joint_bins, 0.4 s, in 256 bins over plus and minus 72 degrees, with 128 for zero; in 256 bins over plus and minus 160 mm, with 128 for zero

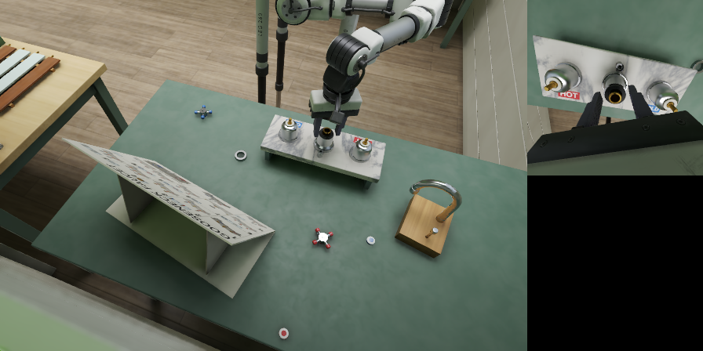R joints -92 97 80 123 79 94 -56, 585 199 135, 1 0 -100, 41 -91 0, 47. Torso joints 589. Base. Camera 1125 220 719, -51 -19 -84, -34 94 0

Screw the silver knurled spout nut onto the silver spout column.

128 129 126 127 126 129 128 113 128 128 128 128
